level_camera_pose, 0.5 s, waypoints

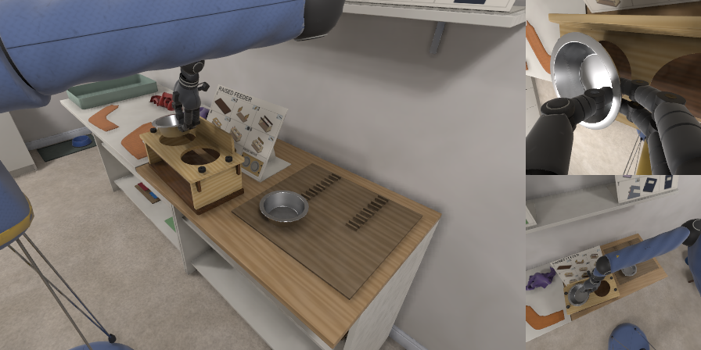R -287 449 1004, -29 90 32, 62 44 -66, 0, tips 0 -10 176, 15 9 177, -15 9 177. Base. Camera 685, 0 56 83, 100 0 0
R428612501471590532562544434000t500500500i500500500m500500500 B500500500

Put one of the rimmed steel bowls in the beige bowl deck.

R428621502471590532561544434000t500522488i500480490m500482492
